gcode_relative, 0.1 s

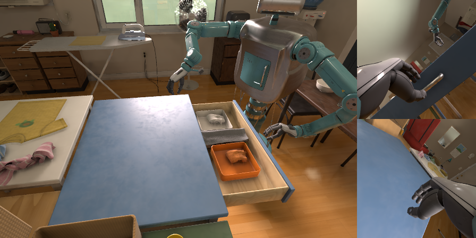R 629 -117 215, 10 0 -99, 99 -2 10, 23, tips 15 28 124, 21 66 126, 4 66 126. L 286 313 64, 76 -30 -57, -53 21 -82, 34, tips 15 -23 124, 21 -71 125, 4 -71 125. Base. Camera 1082 727 785, -38 -68 -63, -87 49 1

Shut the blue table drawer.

T1 G91 G1 X0.0 Y0.0 Z0.0 A0.0 B0.0 C0.0 S22.5
T2 G91 G1 X1.0 Y-0.2 Z-1.0 A0.0 B0.0 C0.0 S33.8
